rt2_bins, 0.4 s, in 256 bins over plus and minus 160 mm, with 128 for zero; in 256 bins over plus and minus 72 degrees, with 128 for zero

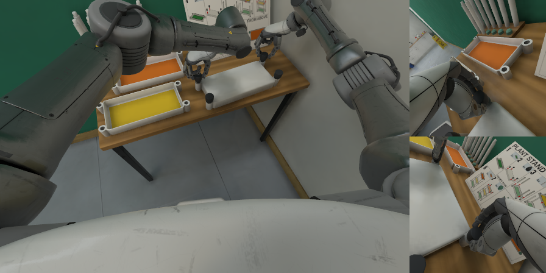R 789 -345 77, -1 0 -100, 57 82 0, 28, tips 15 27 134, 25 72 135, 7 72 135, -11 44 71. L 687 -36 78, 0 0 -100, -8 -100 0, 28, tips 15 -28 134, 25 -71 135, 7 -72 135, -11 -44 70. Base. Head -6 61. Camera 121 -9 588, 47 -5 -88, -10 -100 0

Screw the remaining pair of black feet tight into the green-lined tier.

0 128 128 128 127 128 92 228 129 135 125 128 123 127 128 123 126 128 128 125 128 128 127 128 128 92 227 129 122 126 128 131 127 128 131 127 128 128 126 128 128 128 128 128
